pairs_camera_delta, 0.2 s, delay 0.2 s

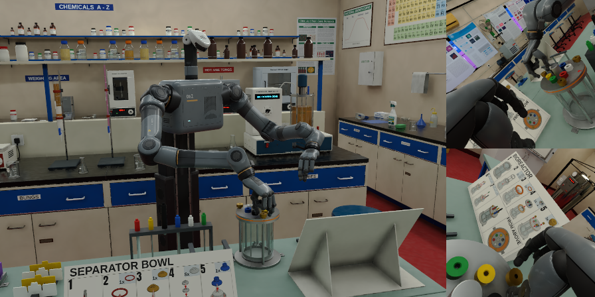R 146 232 1427, 1 98 20, 78 11 -61, 18, tips 17 22 123, 26 70 125, 6 43 75, -13 40 67. L 340 123 1646, -11 99 -13, 34 16 93, 19, tips 16 -22 123, 26 -71 125, 6 -44 74, -13 -41 66. Base. Camera 730, -2 -98 -20

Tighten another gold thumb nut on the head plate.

R: position x=+0 y=+7 z=+1 rotation rx=-0.1 ry=+0.2 rz=-0.1 grip=+1 thumb thumb_x=+0 thumb_y=+0 thumb_z=+1 index index_x=+0 index_y=+0 index_z=+0 middle middle_x=+0 middle_y=+0 middle_z=+0 ring ring_x=+0 ring_y=+0 ring_z=+0 | L: position x=+0 y=+0 z=+0 thumb thumb_x=+0 thumb_y=+0 thumb_z=+0 index index_x=+0 index_y=+0 index_z=+0 middle middle_x=+0 middle_y=+0 middle_z=-1 ring ring_x=+0 ring_y=+0 ring_z=+0 | base forward=+0 left=+0 turn_left=+0.0
